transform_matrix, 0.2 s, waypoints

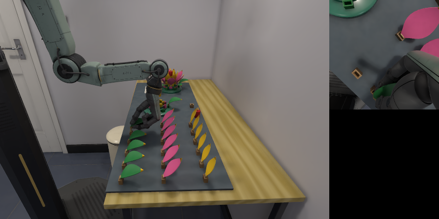R 291 -200 72, -74 31 -59, 51 -31 -80, 0, tips 20 48 148, 31 65 150, 8 63 150, -13 49 71. Base. Camera -52 -815 509, 56 68 -47, 77 -64 0
matrix: 0.434 0.510 -0.743 0.291 0.898 -0.312 0.310 -0.200 -0.074 -0.802 -0.593 0.072; gripper: 0.000; thumb: 0.020 0.048 0.148; index: 0.031 0.065 0.150; middle: 0.008 0.063 0.150; ring: -0.013 0.049 0.071
base: 0.000 0.000 0.000

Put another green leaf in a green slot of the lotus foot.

matrix: 0.434 0.509 -0.743 0.299 0.898 -0.312 0.311 -0.199 -0.074 -0.802 -0.593 0.086; thumb: 0.020 0.055 0.146; index: 0.030 0.063 0.148; middle: 0.008 0.059 0.148; ring: -0.013 0.050 0.068
